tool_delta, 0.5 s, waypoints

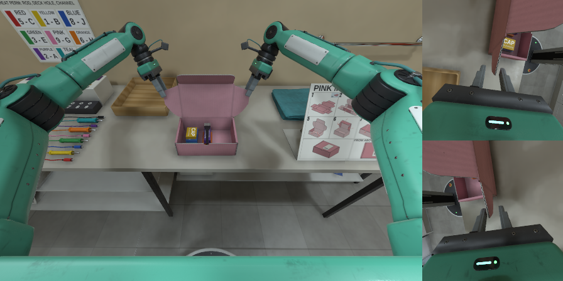R 153 340 592, -37 90 -21, -1 22 98, 29. L -197 340 587, 38 90 -20, 0 -22 -98, 33. Base. Head 0 47. Camera 534, 0 73 68, 100 0 0

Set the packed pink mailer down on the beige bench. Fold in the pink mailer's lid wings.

R500495503496500506471 L501505504504500495467 B500500500
